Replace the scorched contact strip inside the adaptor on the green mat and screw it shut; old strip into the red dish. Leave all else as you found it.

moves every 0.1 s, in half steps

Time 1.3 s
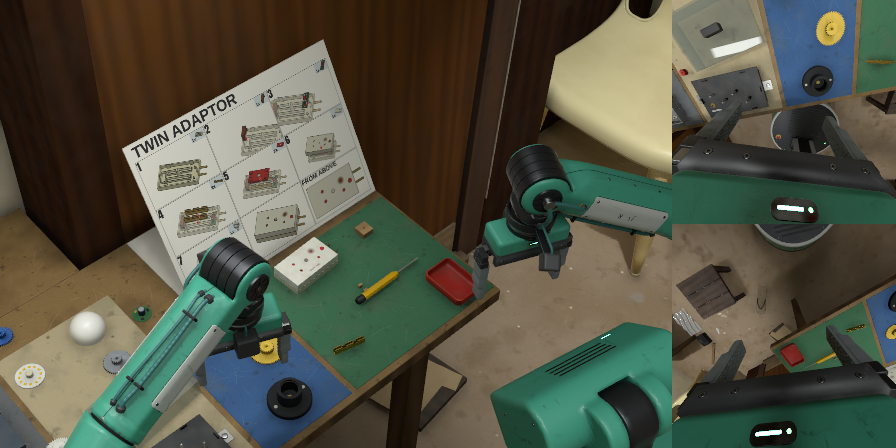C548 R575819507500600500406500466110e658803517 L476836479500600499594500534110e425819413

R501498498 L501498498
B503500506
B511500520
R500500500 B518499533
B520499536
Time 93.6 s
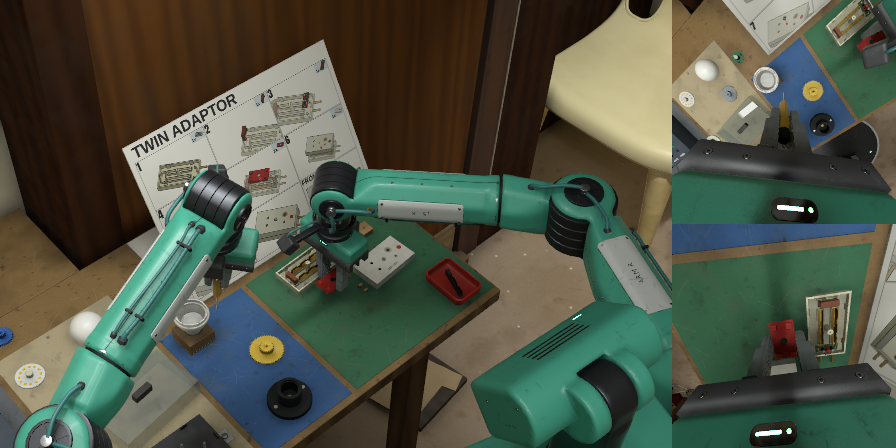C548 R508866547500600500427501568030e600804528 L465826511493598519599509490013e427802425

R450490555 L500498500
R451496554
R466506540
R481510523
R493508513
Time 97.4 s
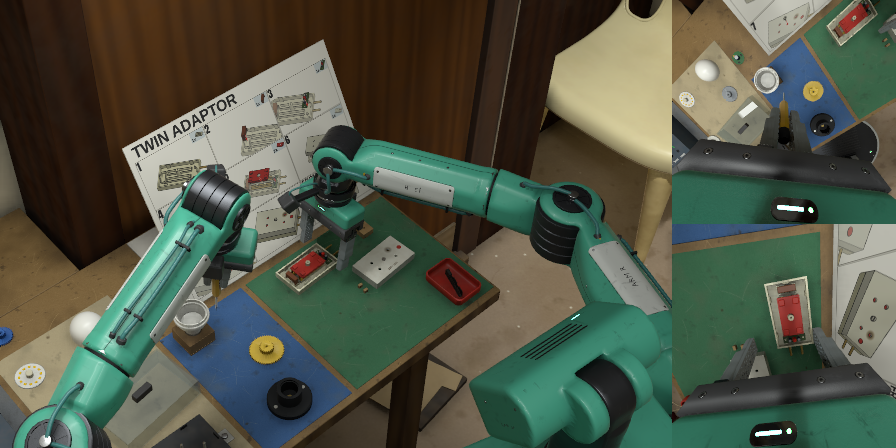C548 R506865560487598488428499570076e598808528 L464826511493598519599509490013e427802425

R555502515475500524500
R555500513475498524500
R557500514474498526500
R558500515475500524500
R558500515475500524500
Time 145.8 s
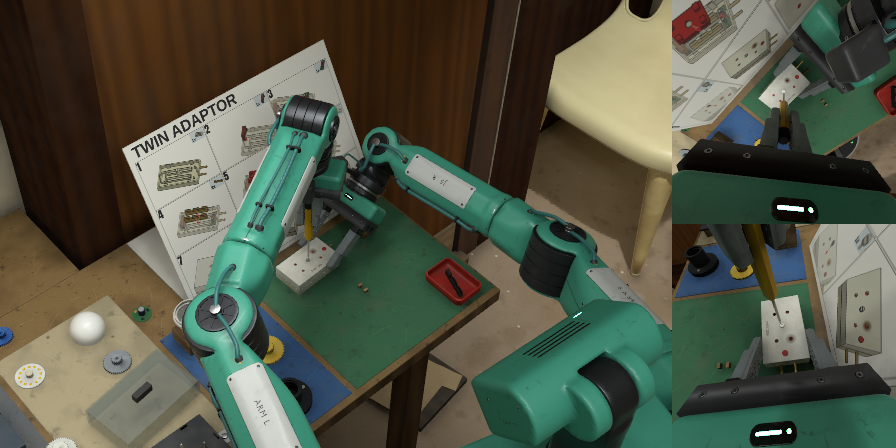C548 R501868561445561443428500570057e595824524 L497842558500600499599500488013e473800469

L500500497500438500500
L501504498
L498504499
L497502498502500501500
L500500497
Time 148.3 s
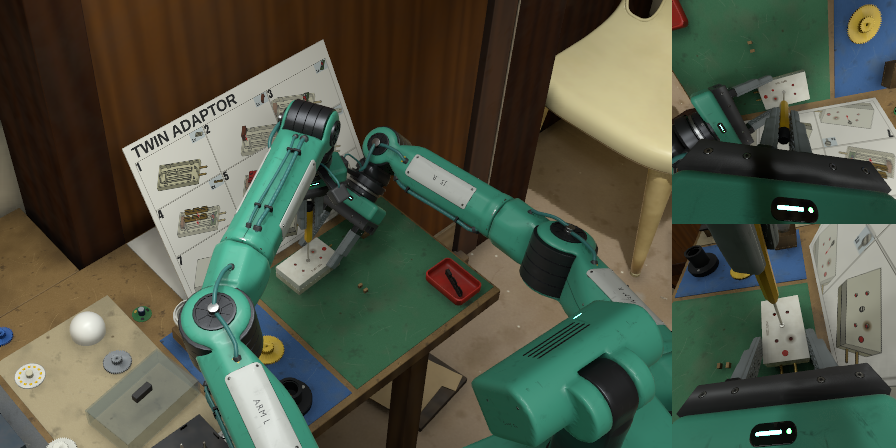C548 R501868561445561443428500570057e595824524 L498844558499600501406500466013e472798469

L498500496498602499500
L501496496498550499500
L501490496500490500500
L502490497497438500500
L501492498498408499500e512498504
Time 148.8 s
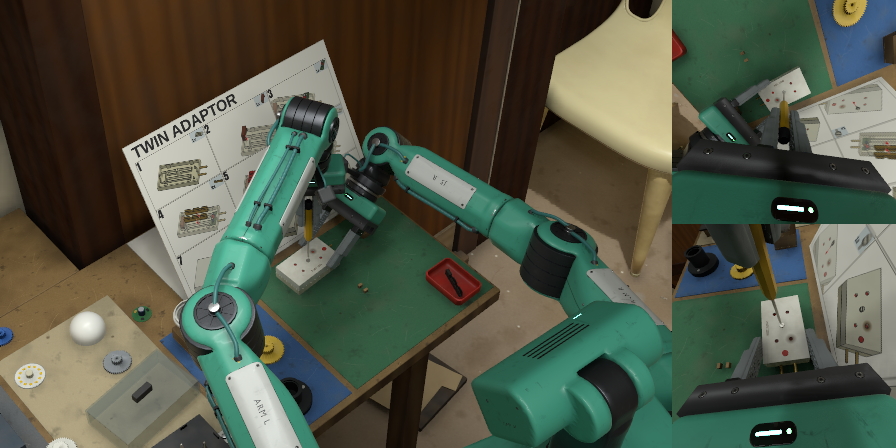C548 R501868561445561443428500570057e595824524 L498843557500600499402500478013e472798469

L501498498500396500500e509498504
L500498497502394501500
L500500497500394500500
L500498497500394500500e508504503
L501498498500392500500
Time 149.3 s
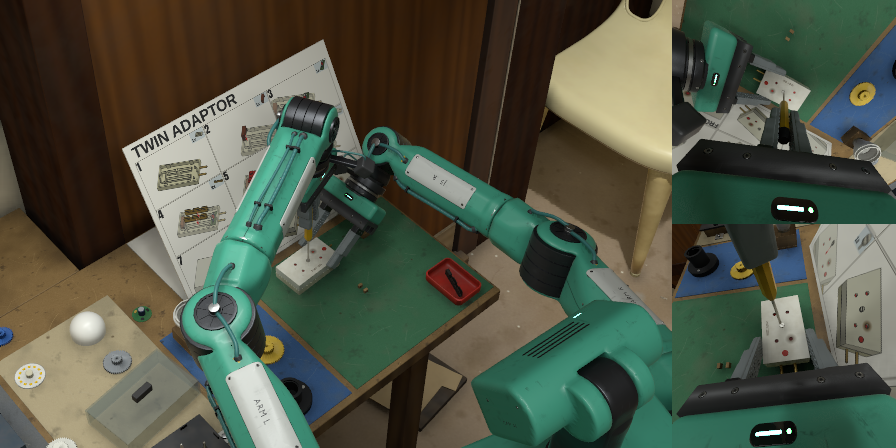C548 R501868561445561443428500570057e595824524 L498843558500600500456500410013e472799469

L501498498500392500500e507500500
L501500498500394500500
L498496499500394500500
L498498499500394500500
L500500497500394500500e506498502
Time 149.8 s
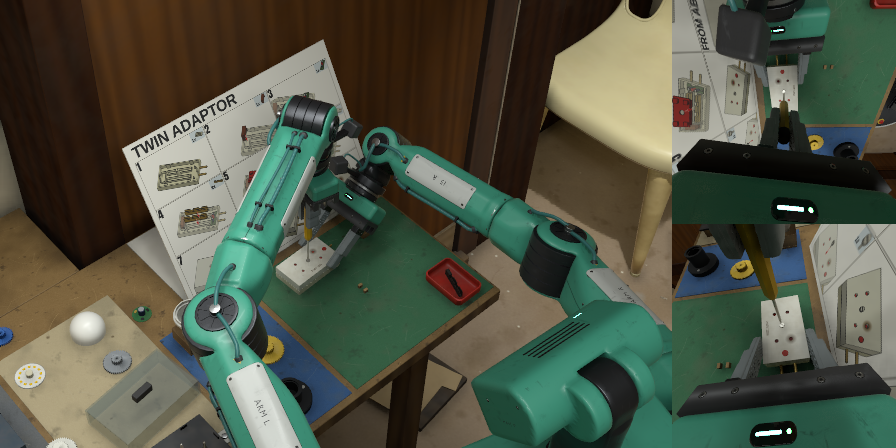C548 R501868561445561443428500570057e595824524 L498843558500600499560500420013e473799469

L501500498500394500500
L498496499500392500500
L500498497500392500500
L500500497500400500500
L501502498501438498500
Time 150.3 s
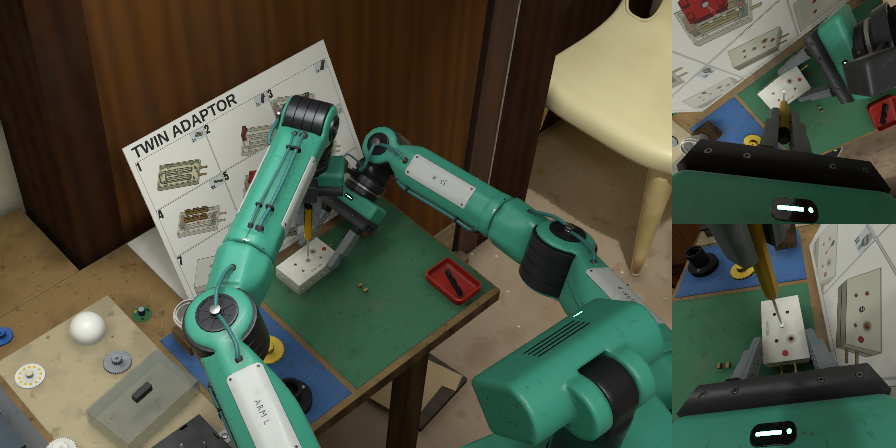C548 R501868561445561443428500570057e594824524 L497842558500600499600500496013e473800469

L501504498
L498502496
L495500496500500500500
L500500497
L506500499
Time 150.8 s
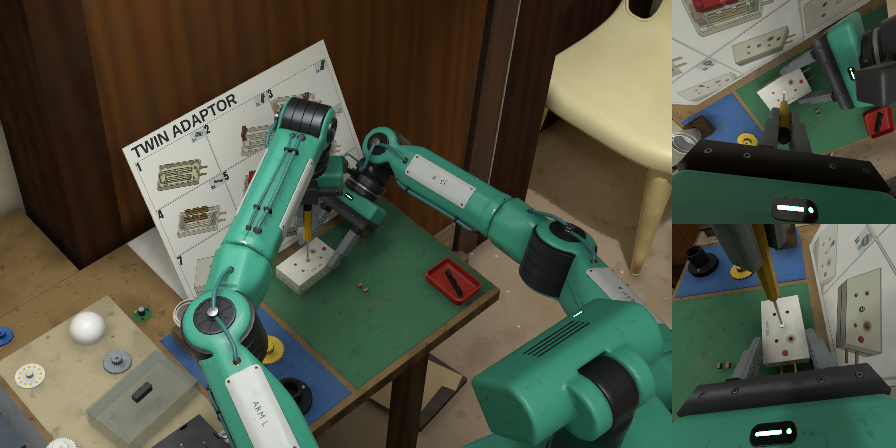C548 R501868561445561443428500570057e594824524 L497843558500600500600500506013e473801469

L506502499
L501504498500500500500
L500502497
hold
hold
Re487500498 L500502497500540500500e503494502
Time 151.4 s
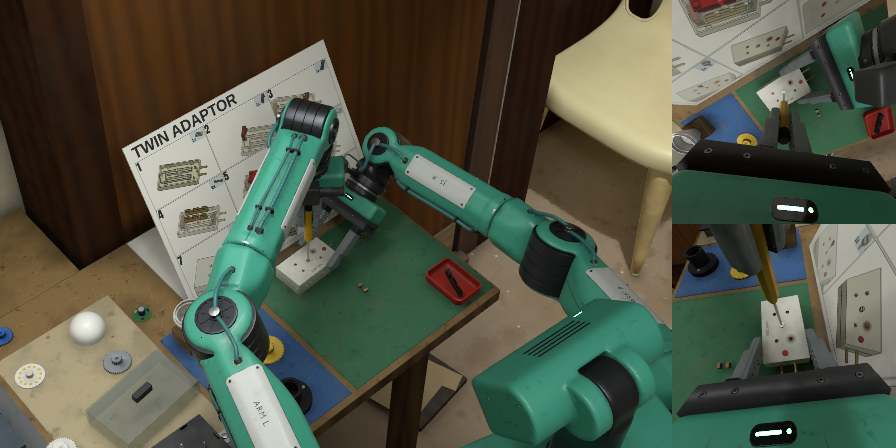C548 R501868561445561443428500570057e594824524 L497844558500600500600500506013e473801469

L500502497500580500500
L501502498500596500500
L501502498500592500500
L502502497500558500500
R504502495500500500500 L502502497500524500500
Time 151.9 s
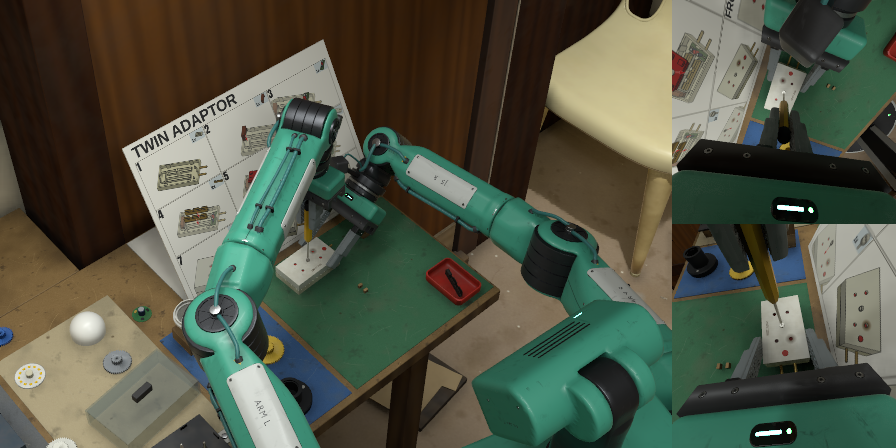C548 R501868561444561444429500570057e595824524 L497844558500600500580500440014e473800469

hold
hold
R502502494 L501500496500488500500
R502502494500498500519 L501496496500472500500
L500488497500464500500
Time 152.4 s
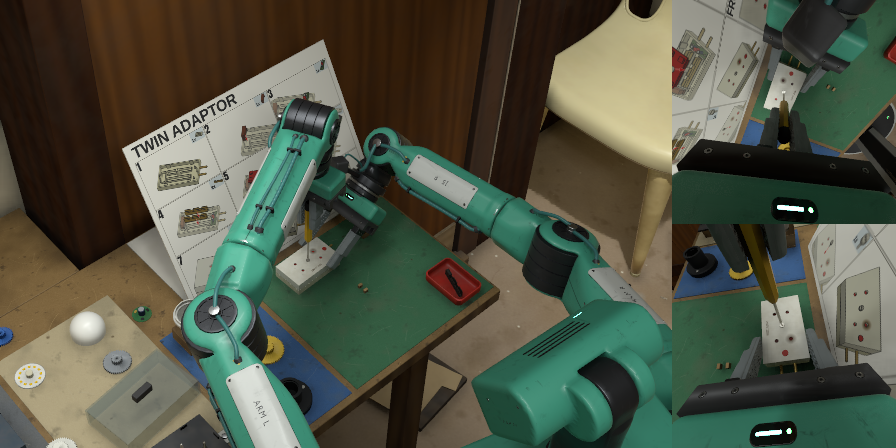C548 R501868561444561444429500570058e596824524 L498844558499600500583500444013e473800469

R502498497 L501482498500464500500e509488501
R514484505e482494497 L502484497500478500500
R524472515e487488501 L501490496501492498500
R536460526e495478506 L500480497501496496500
R539442531501500498466 L501468498501492491500
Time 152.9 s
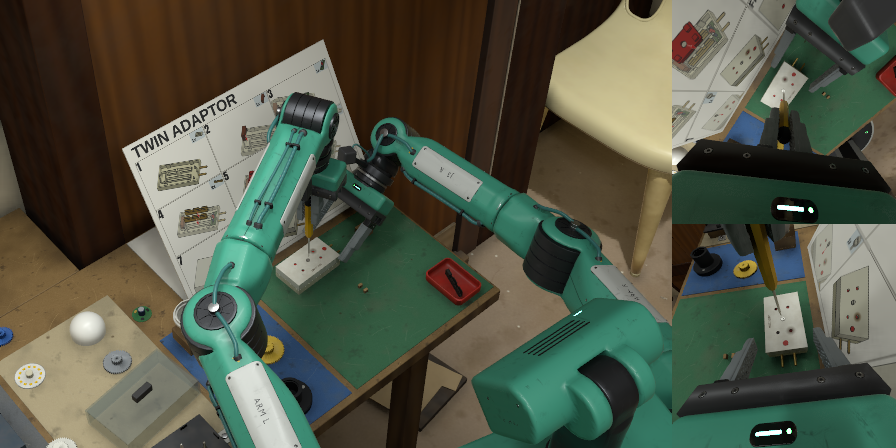C548 R505865564444561444429500570076e597822525 L498841558500600500593500462013e473798469

R539426521504502495500 L507476497505482486500
R533418509506504495500 L510496497507476480500
R529420504506504495500 L510508497508472476500
R523426499505504494500 L510508500507472473500
R517442497505504494500 L508506499507472473500e472528484
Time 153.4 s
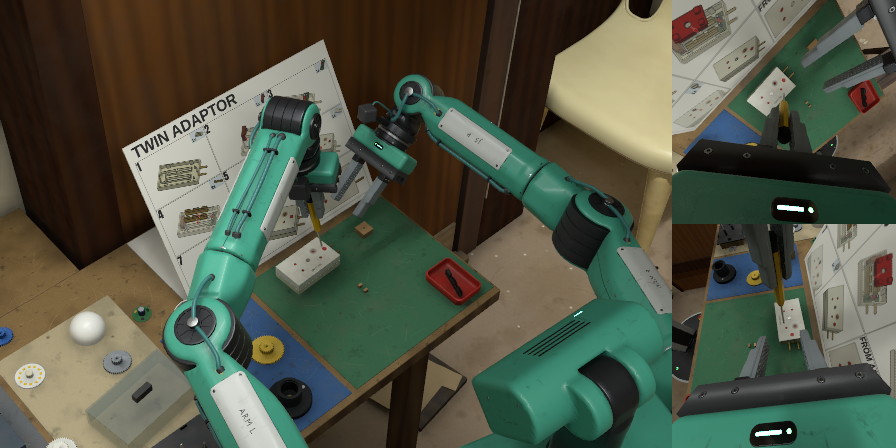C548 R514844570446566448431500572042e608813530 L500838558518598508597483483013e466803466

R512458497 L508508499508472476500
R507478497501502498500 L510506500508472476500
L509506501509472474500
L506504502509472474500
L507506500506474475500
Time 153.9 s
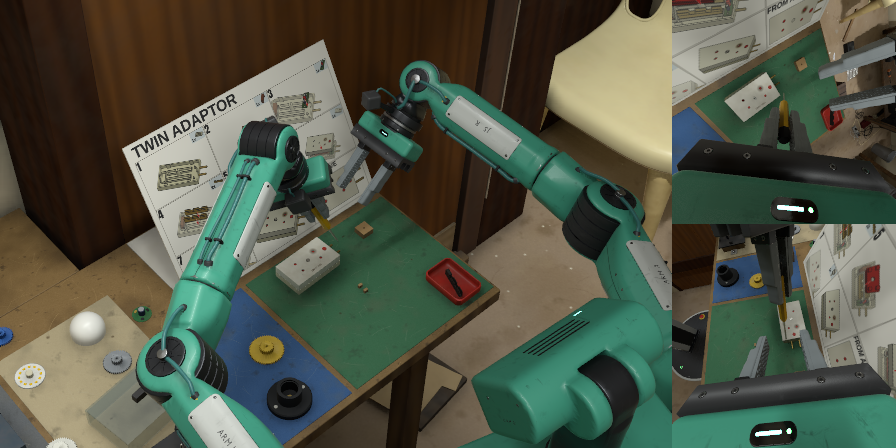C548 R516839570446568450432500574042e610810530 L502840559535591521593464505013e458812460

L507506500506474475500
L507504500508472476500
L507504500508472476500e476532475
L506504502508472476500
L504504501506476477500
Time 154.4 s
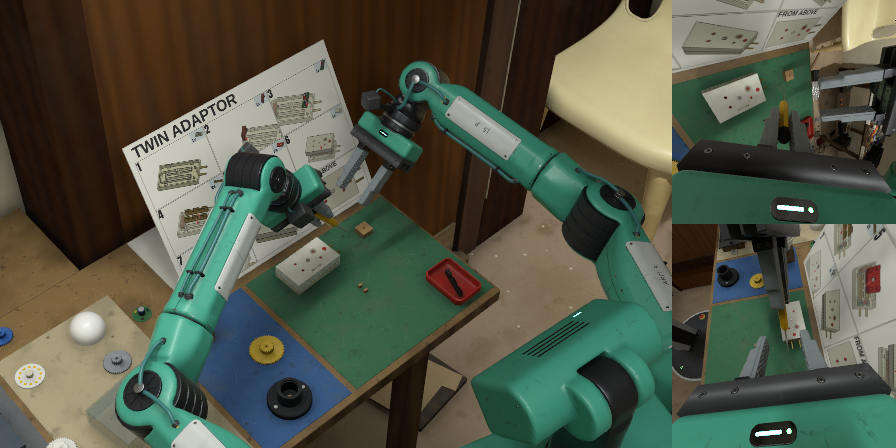C548 R516839570446568450432500573042e610810530 L504842560547579539577441526013e451821453

L504502501506480482500
L503500500505488489500
hold
hold
hold
hold
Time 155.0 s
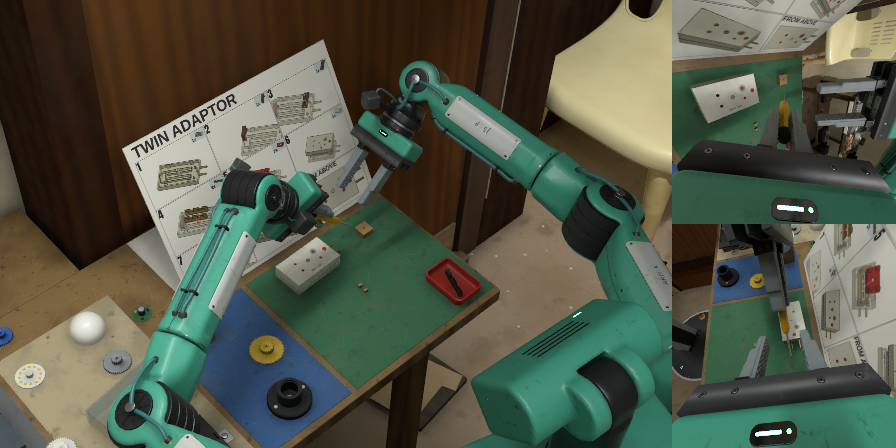C548 R515839570446568450432500573042e610810530 L504843560550573546568434531013e449825449

R489508487
R479518478502498501500
R473524473
R474526474
R478526476
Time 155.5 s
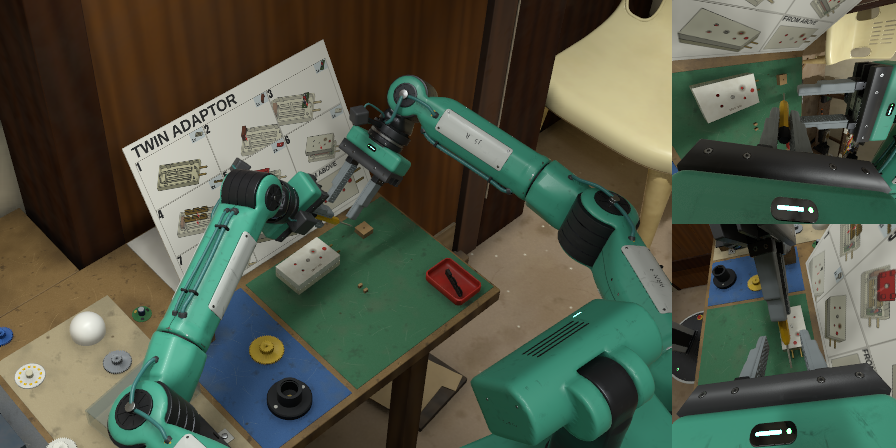C548 R511843566447568450431500573042e609813530 L504843560550573546568434531013e449825450

R481520482
R489510487
hold
hold
R502498497501500498460
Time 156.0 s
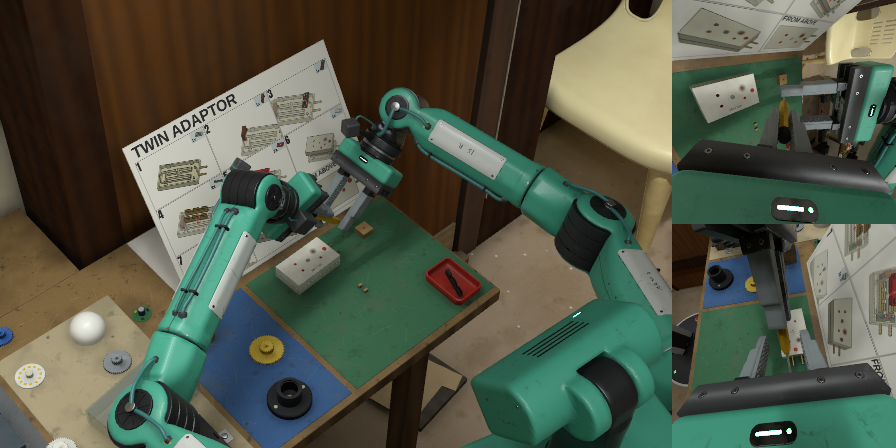C548 R508847563446568450431500573042e608815529 L504843560550573546568434531013e449825450

R502498497501500498460
R501498498500500500466
hold
hold
R502496497
hold
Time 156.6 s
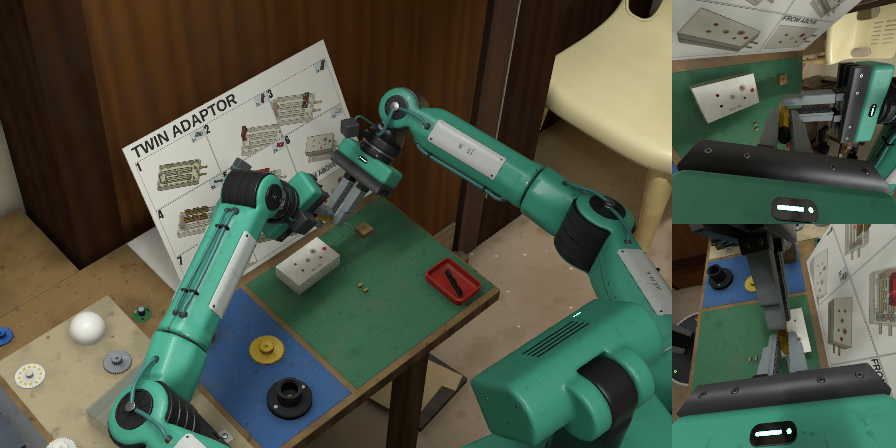C548 R508847563447569450432500573013e608815529 L505843560550573546568434531013e449825450

hold
hold
L501498498500500500528
hold
L501498498
hold
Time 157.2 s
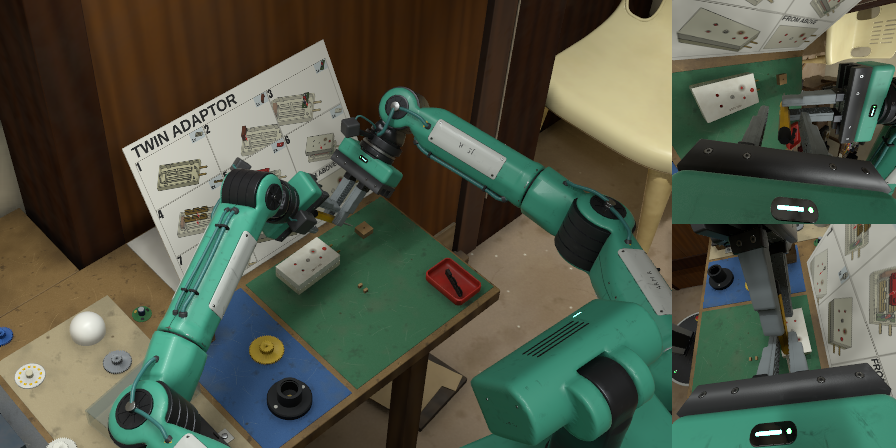C548 R508847563447568450431500573013e608815529 L505843560550573546568434531041e449825450

L495492494
L488480486
L476462475
L467450467
L461442465
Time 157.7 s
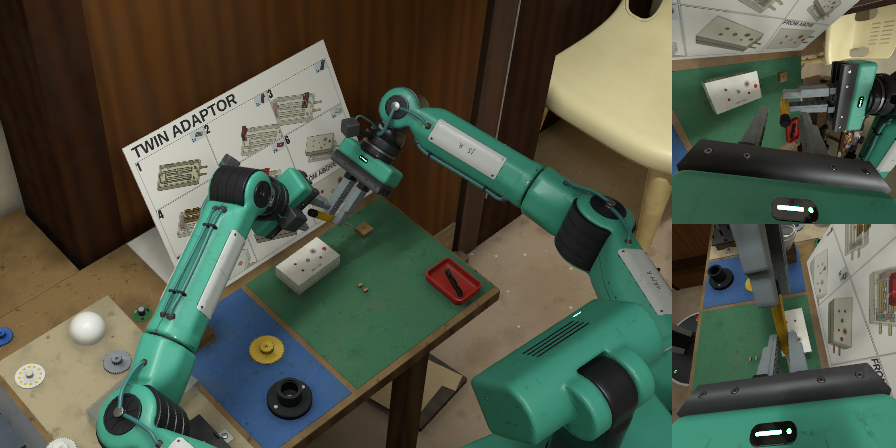C548 R508847563447568450431500573013e608815529 L500836556550573546568434531041e445823446

L463442463
R507504493505500496500 L469450468
R521512488512500487500 L476462475
R532520486518500481500 L486476485
R537522483522500476500 L495490494
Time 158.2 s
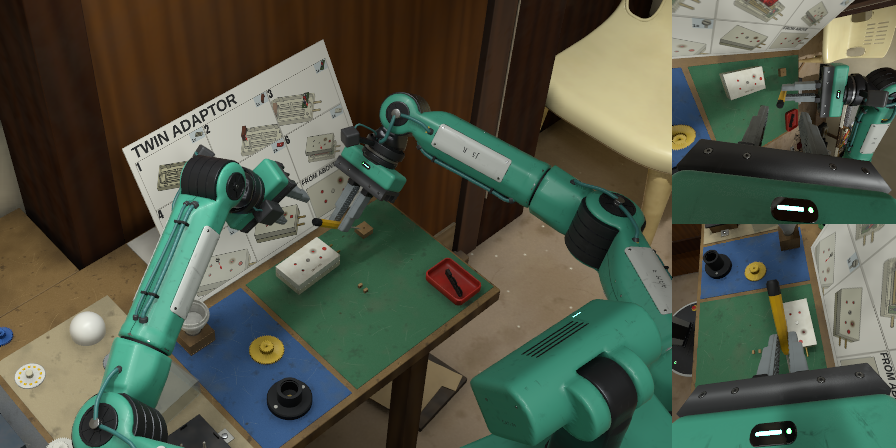C548 R511850561453576456431499573013e613814530 L492825549550573546568434531041e439819441

R538524481523500475500
R540522482523500475500
R540522482523502475500
R540520482522502474500
R540520482522500474500
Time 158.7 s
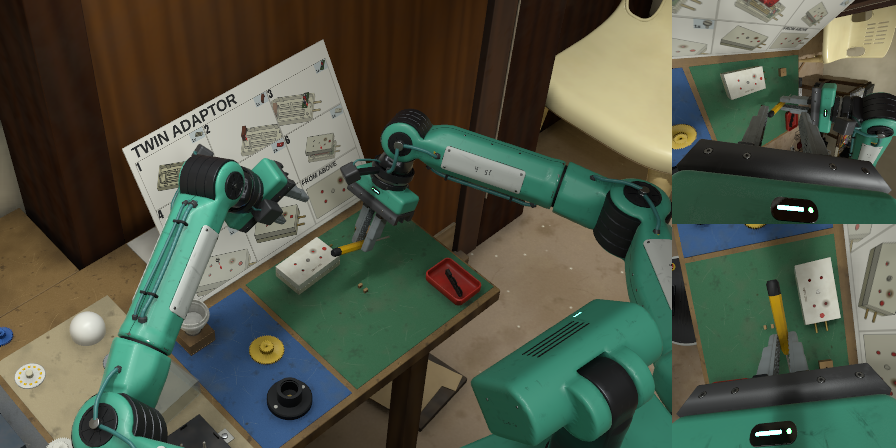C548 R521856557470592474432499573013e622809532 L492825549550573546568434531041e439819441

R540522482524500473500
R538520481524500473500
R540520482523500475500
R536524484518500478500
R525528489512500484500
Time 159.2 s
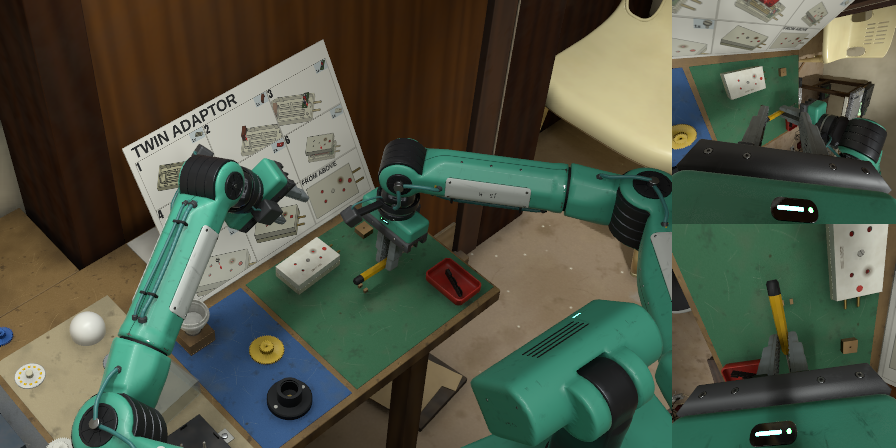C548 R532863552495600496432499573013e626804532 L492825549550573546568434531041e439819441

R513532492508500489500
R506534495 L501498498
R502532497
R501528498
R501520498
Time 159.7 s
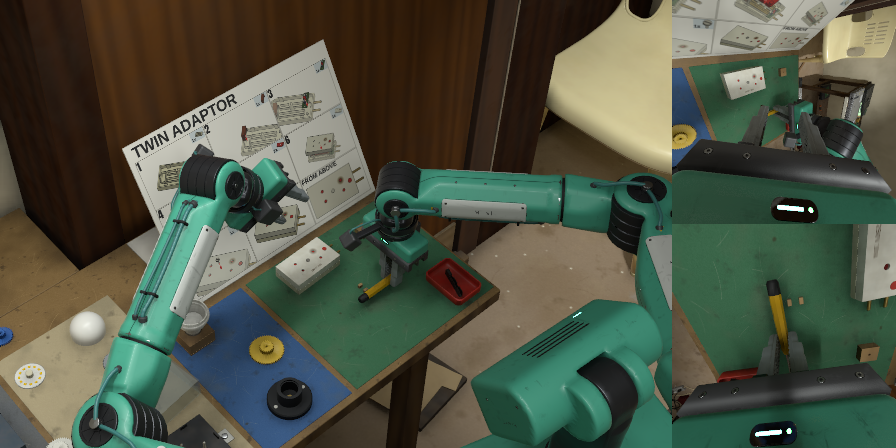C548 R534872551500600500432500573013e625807532 L492825549550573546568434531041e439819441

hold
hold
hold
R501504498500500500532
hold
hold
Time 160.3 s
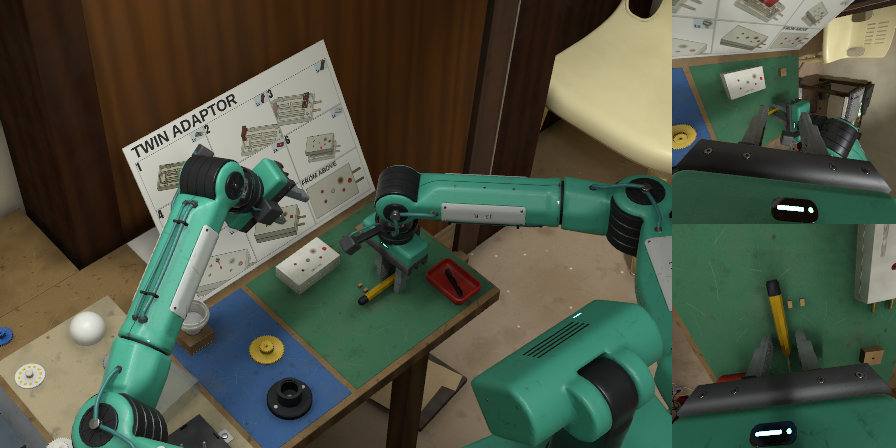C548 R534874551500600500432500573031e625808532 L492825549550573546568434531041e439819441

R501496498
R501486498e497486500
R501468498e497482500
R504444495e502474501
R508426489e507468500 Le500494503
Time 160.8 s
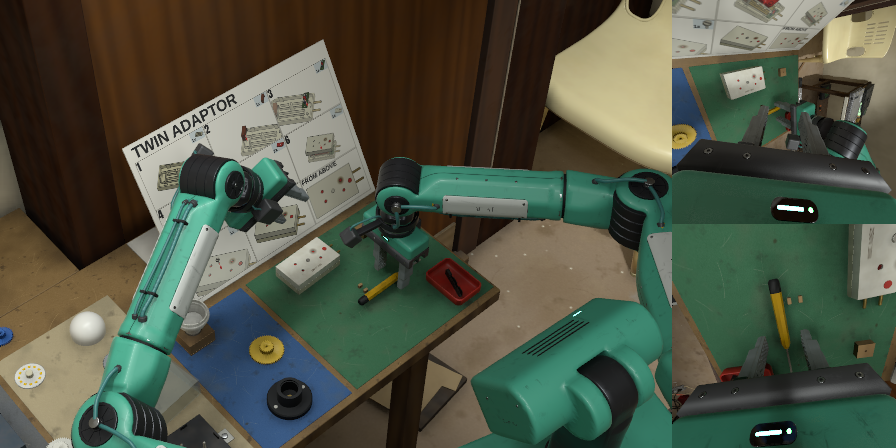C548 R534867551500600500432500573045e625804532 L492825549550573546568434531041e439819441

R516420477
R523422468
R527440466
R522456474
R513472482
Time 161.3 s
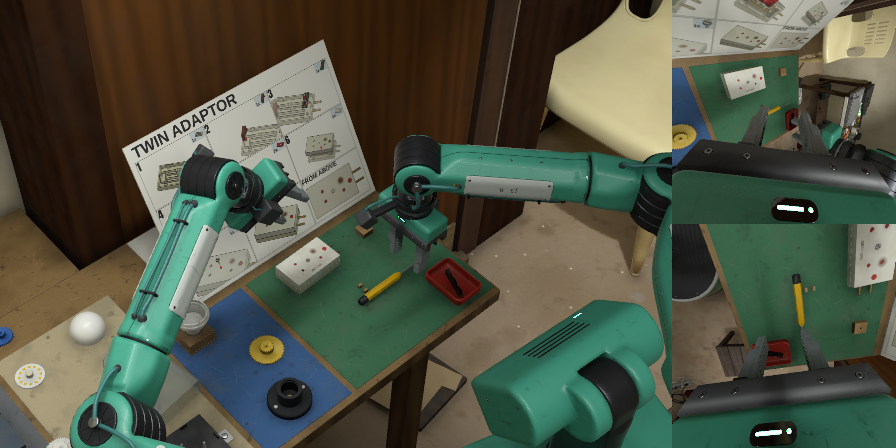C548 R540850545500600500432499573045e632796532 L492825549550573546568434531041e439818441

R504488491
R502496497
hold
hold
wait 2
R498500499
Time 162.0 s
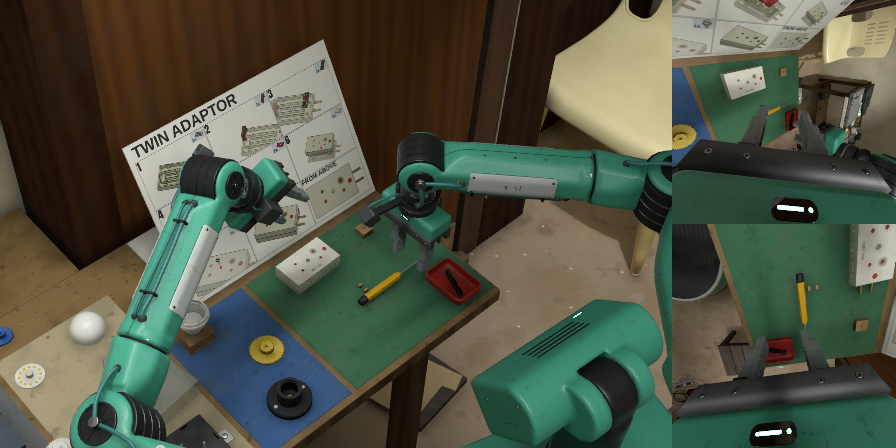C548 R540849544500600500432500573045e633795532 L492825549550573546568434531041e439818441

hold
hold
hold
hold
hold
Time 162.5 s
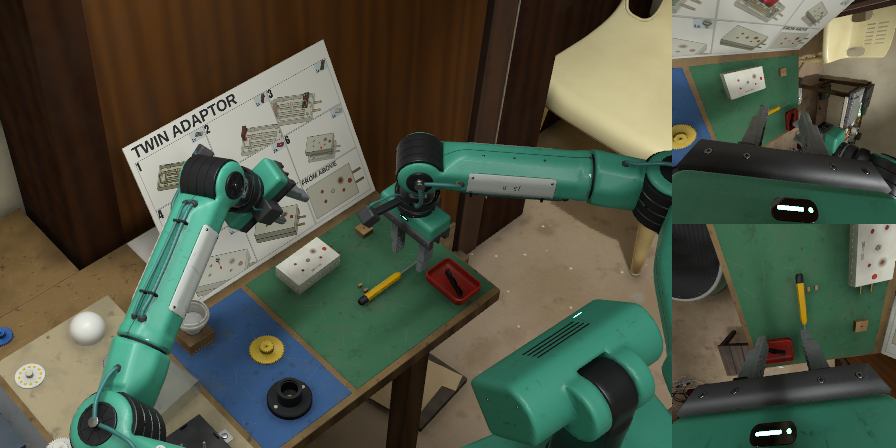C548 R540849544500600500432500573045e633795532 L492825549550573546568434531041e439818441

hold
hold
hold
hold
hold
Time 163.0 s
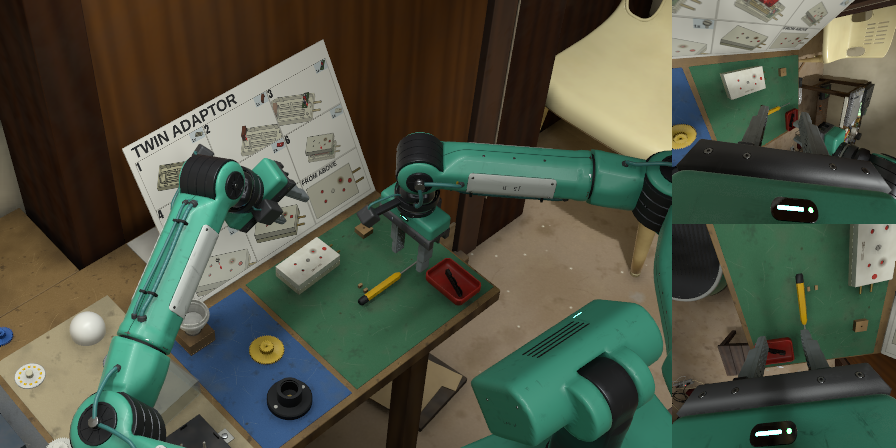C548 R540849544500600500432500573045e633795532 L492825549550573546568434531041e439818441

done
